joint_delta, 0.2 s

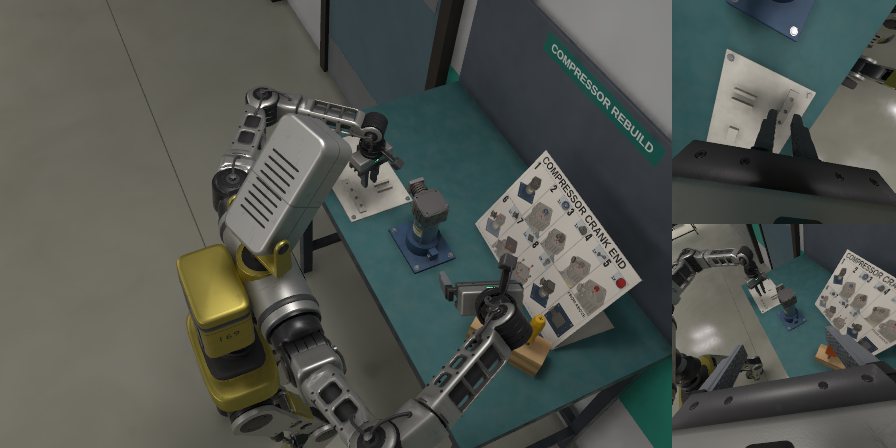R joints 0 120 20 103 -14 65 -54, 394 -229 1253, 28 76 -59, 94 -34 0, 110. L joints 84 60 -87 100 -93 88 -38, 451 303 926, 1 0 -100, -98 -21 -1, 21. Torso joints 404. Base. Camera -154 -715 2343, 26 52 -81, 91 -41 3

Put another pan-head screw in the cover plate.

R501500500500500500500500 L451534483504471442388500 B500500500
